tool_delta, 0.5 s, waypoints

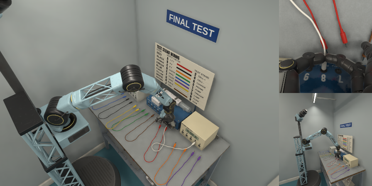R 179 1290 951, 3 100 3, -67 0 74, 0, tips 0 -13 159, 30 94 176, 0 8 161, -30 95 177. Camera 1326, -3 69 72, 100 4 0

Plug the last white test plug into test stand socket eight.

R486500499499494492500t500507496i500501500m500490494r500500500
